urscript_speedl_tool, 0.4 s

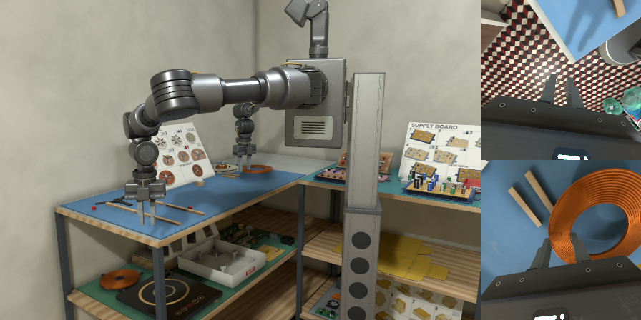R 17 416 1824, 0 100 -1, 82 1 57, 38. L -277 398 1064, 0 100 0, 100 0 8, 20. Base. Camera 1312, 0 20 98, 100 1 0

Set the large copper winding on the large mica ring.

speedl(in_tool([0.261, -0.028, -0.045, 0.00, 0.01, -1.23]), a=5) # right
rq_move(187) # right
speedl(in_tool([0.000, 0.000, 0.000, 0.00, 0.00, 0.00]), a=5) # left
rq_move(209) # left
set_base([0.000, 0.000, 0.000])
